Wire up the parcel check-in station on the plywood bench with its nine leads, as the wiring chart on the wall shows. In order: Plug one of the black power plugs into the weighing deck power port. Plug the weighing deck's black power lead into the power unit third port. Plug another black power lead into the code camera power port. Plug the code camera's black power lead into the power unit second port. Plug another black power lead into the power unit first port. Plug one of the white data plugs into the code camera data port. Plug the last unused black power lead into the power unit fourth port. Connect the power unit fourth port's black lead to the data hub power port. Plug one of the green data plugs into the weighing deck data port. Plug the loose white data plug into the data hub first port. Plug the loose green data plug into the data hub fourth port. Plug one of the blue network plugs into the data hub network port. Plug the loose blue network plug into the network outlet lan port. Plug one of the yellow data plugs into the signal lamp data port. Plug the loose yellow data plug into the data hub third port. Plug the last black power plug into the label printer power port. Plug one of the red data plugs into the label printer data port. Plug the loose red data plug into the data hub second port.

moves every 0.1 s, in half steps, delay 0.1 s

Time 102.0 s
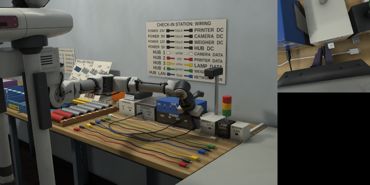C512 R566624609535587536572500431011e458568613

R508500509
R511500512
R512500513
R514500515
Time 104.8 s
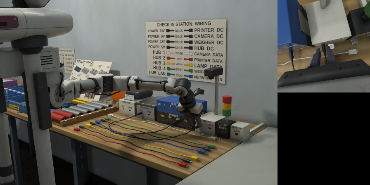C512 R566621609535587536572500431021e458568613

R431450507500480500500e454472523
R414462524499470502500e445482527
R404468539499464502500e439484525
R400474540500462500500e435486523
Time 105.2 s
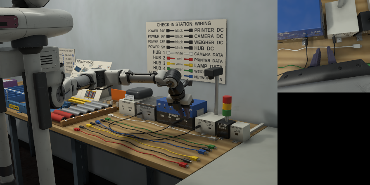C512 R550610611528587541583500444021e450562618

R400476540500462500500e435488521
R398480539499462502500e435490518
R400488540499462502500e434494515
R398494542500460500500e431494512
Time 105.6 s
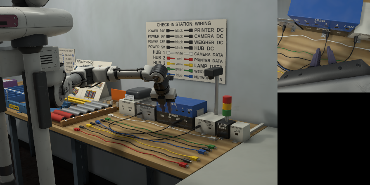C512 R529605619516587547595500468021e436560622

R397498541500460500500e431496510
R398502539499462502500e429470505
R398506539499462502500e431460501
R398512539499462502500e429456497
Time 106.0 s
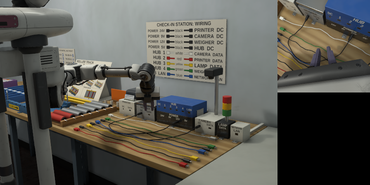C512 R510605627505587550600499492021e421557624

R399514538500462500500e430472495
R399516538500462500500e431492494
R399518538499462502500e433500492
R401518539499462502500e435476487
